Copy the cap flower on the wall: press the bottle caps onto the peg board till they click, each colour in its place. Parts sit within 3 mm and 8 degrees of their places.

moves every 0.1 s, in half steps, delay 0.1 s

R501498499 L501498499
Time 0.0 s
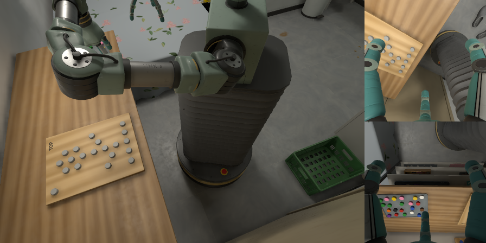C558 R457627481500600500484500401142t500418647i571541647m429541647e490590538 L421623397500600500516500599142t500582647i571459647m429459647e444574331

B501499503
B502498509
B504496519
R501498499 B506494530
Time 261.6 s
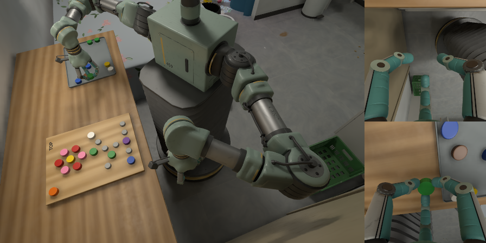C558 R379677429499600501535499594026t500481646i519511646m482511645e384615498 L495664309500600500423500564048t500532646i528484647m473484647e562612287

R554498359497514500500e430436346
R554498359496514498500
R553498360499514499500
R553498360499514499500i487494494m511493495
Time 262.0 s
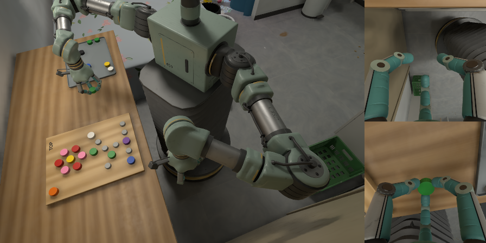C558 R387677406499600501542500591026t500481646i519511646m482511645e373605473 L496664309500600500423500564048t500532646i528484647m473484647e562612287

R553498360499514499500
R551498362497514500500
R551498362497514500500
R552498363497514500500
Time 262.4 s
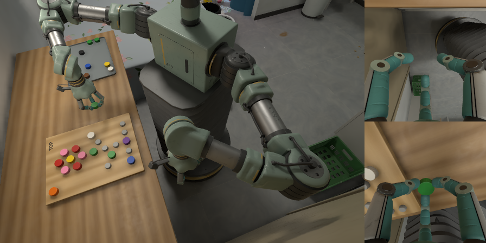C558 R395677383500600501549500587026t500481646i519511646m481511645e370603446 L496663309500600500423500564048t500532646i528484647m473484647e562612287

R552498363499514499500
R552498363499514499500
R551498364499514501500e538502357
R548500367499514501500e547502363
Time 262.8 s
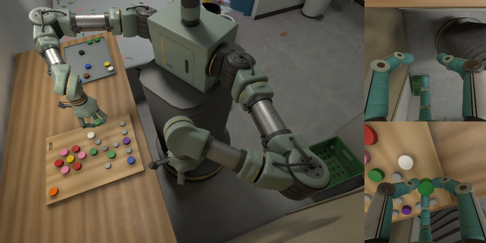C558 R404677360500600501556499583026t500481646i519511646m481511645e374603422 L496663308500600500423500564048t500532646i528484647m473484647e562612287

R543502383499512501500
R534506405497510500500
R525506436497508500500
R514504468
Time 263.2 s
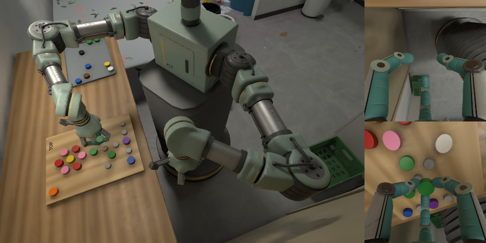C558 R410678342500600501561500579026t500481646i519511646m481511645e381604405 L496664308500600500423500564048t500532646i528484647m473484647e562612287

hold
hold
hold
hold
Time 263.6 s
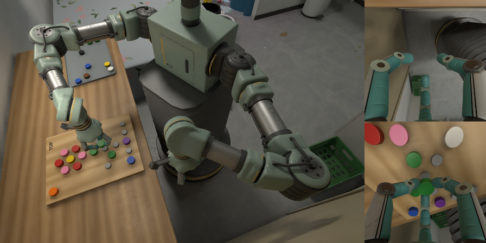C558 R411678341500600500562500579026t500481646i519511646m481511645e382604403 L496663309500600500423500564048t500532646i528484647m473484647e562612287

Ri488492494m513494495
hold
R498498504
R497498506
hold
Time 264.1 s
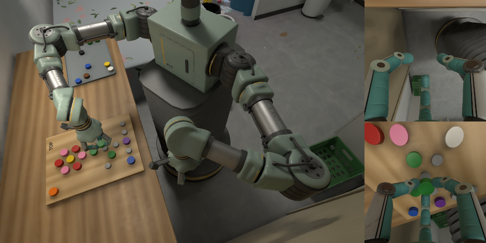C558 R410678341500600500562500579026t500481646i519510646m482511646e381604403 L496664308500600500423500564048t500532646i528484647m473484647e562612287

hold
R500498503
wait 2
R501512499
R503528497
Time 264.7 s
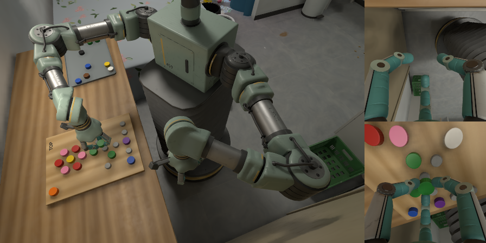C558 R410678341500600500562500579026t500481646i519510646m482511646e381605404 L496664308500600500423500564048t500532646i528484647m473484647e562612287

R503538497
R501538499i487494494m512493494
R500532500
R500526503
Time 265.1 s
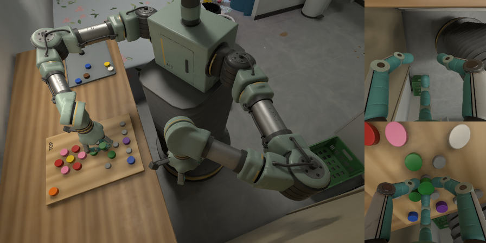C558 R410684340500600500562500579026t500481646i519511646m482511646e382609402 L496664308500600500423500564048t500532646i528484647m473484647e562612287

R500518503
R500512503
R500506503500500500500
hold
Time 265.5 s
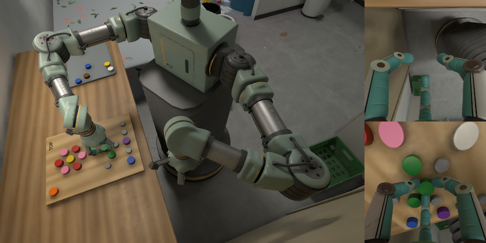C558 R410688340500600500562500579026t500481646i519511646m482511646e382611402 L496664308500600500423500564048t500532646i528484647m473484647e562612287

hold
R500504503t500512495i482491491m517490491
R500508503t500524486i469483478m530482478
R500514503t500535475i458476460m541476460
R500518503t500535475m542476460
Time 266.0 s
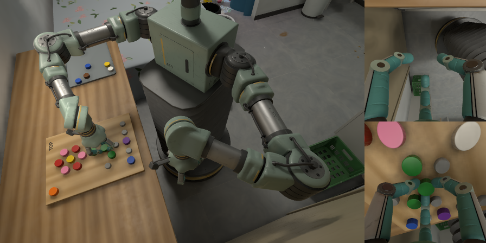C558 R410689340500600500562500579024t500482645i518510645m482510645e382611402 L496663308500600500423500564048t500532646i528484647m473484647e562612287

R500522503m541477461
R501526504
R501526504m541476462
hold
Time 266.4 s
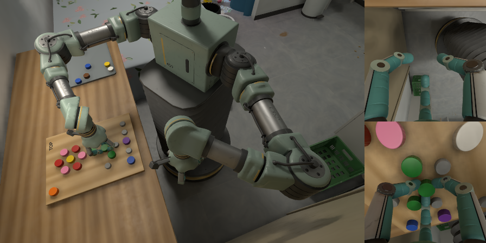C558 R410689340499600499562501579023t500483644i518511644m483511644e382612402 L496663309499600500423500564048t500532646i528484647m473484647e562612287

R501524504
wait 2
R501516504t500519490i475486485m524485485
R501510504t500499500i499500500m501500500
R501506504t500498500i501500500m499500500
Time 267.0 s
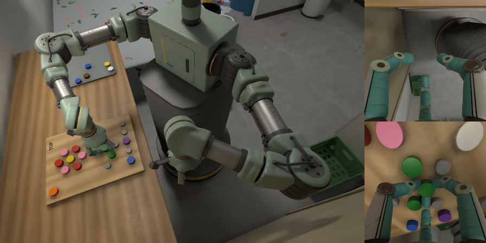C558 R410689340499600500562501579024t500483644i519511644m483512644e382612401 L496664309500600500423500564048t500532646i528484647m473484647e562612287

R500502506t500498500i501501500m498501500
R500498506t500497500i502501500m497501500
R500490506t500499500i500500501m499500500
R500472506t500498500i501501500m499501500
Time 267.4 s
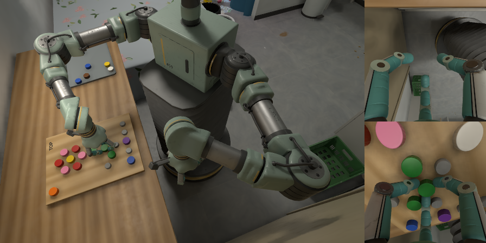C558 R410689340500600500562500579030t500479644i521512645m480513644e382611402 L496664308500600500423500564048t500532646i528484647m473484647e562612287

R498452513
R489436541i499500500
R481432576500502500500t500498501i500500501m499500501
R471448612500504500500t500496501i502501501m497500501
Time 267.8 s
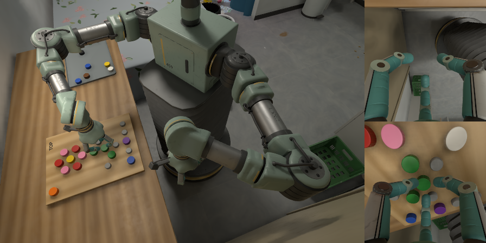C558 R409681345500600500562500579031t500478644i521512645m480513644e379606407 L496664308500600500423500564048t500532646i528484647m473484647e562612287

R466466633500506500500t500495502m497500502
R464484643500506500500t500496501i503502501m497501501
R466492645501506499500t500497501i502501501m498501501
R467498646501506499500
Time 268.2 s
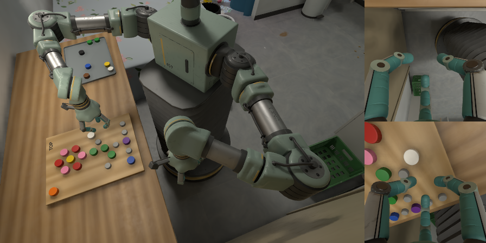C558 R403677367500600499564501577039t500473646i524514646m477514646e372603428 L496663309500600500423500564048t500532646i528484647m473484647e562612287

R469498645501508499500
R470498646
R470498646501508501500
R471498648m499500500
